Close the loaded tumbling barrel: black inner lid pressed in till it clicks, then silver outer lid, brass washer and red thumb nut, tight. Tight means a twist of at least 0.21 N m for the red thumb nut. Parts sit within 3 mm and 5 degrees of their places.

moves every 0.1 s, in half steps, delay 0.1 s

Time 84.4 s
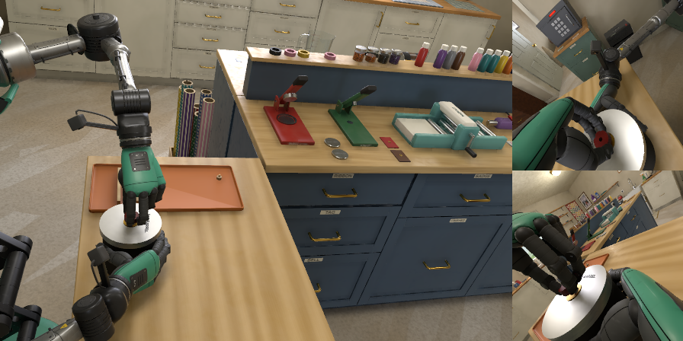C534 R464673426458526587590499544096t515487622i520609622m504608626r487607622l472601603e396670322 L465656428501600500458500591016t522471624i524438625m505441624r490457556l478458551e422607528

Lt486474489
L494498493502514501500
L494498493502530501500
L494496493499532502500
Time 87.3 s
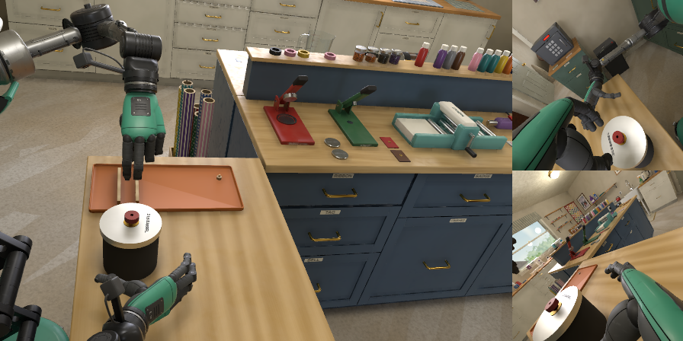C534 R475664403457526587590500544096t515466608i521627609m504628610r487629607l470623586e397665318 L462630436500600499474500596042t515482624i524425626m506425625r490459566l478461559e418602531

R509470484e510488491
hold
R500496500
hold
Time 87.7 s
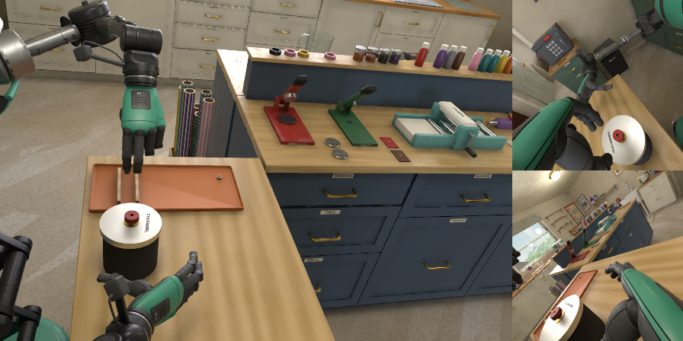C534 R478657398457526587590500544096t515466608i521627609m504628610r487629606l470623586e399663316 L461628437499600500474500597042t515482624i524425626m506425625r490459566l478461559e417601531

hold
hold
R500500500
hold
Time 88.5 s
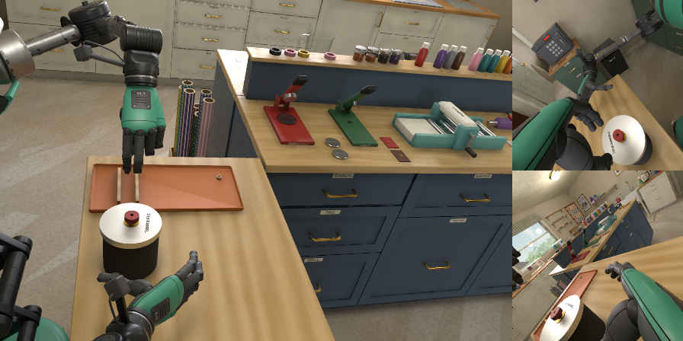C534 R478657398457526587590500544096t515466608i521627609m504628610r487629606l470623586e399663316 L461628437499600500474500597042t515482624i524425626m506425625r490459566l478461559e417601531

done
